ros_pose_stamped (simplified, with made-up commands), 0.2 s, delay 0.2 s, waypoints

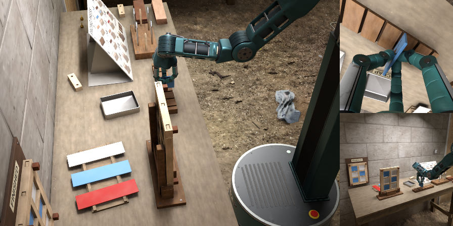R 579 -92 896, 0 -9 -100, -7 99 -9, 3, tips 0 -13 153, 8 4 151, -7 4 152. Base. Camera 663 1164 1926, -6 -72 -70, -100 10 -2
pose: {position: {x: 0.5785, y: -0.0915, z: 0.8961}, orientation: {x: 0.037, y: -0.998, z: 0.046, w: 0.000}}
gripper: {position: 0.0034}
thumb: {thumb_x: 0.0000, thumb_y: -0.0129, thumb_z: 0.1530}
index: {index_x: 0.0076, index_y: 0.0044, index_z: 0.1513}
middle: {middle_x: -0.0072, middle_y: 0.0041, middle_z: 0.1518}
base: {forward: 0.0000, left: 0.0000, turn_left: 0.000}

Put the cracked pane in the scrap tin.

pose: {position: {x: 0.5793, y: -0.0914, z: 0.8957}, orientation: {x: 0.043, y: -0.998, z: 0.049, w: -0.002}}
gripper: {position: 0.0000}
thumb: {thumb_x: 0.0000, thumb_y: -0.0051, thumb_z: 0.1493}
index: {index_x: 0.0033, index_y: 0.0014, index_z: 0.1488}
middle: {middle_x: -0.0037, middle_y: 0.0001, middle_z: 0.1498}
base: {forward: 0.0607, left: 0.0006, turn_left: 0.006}
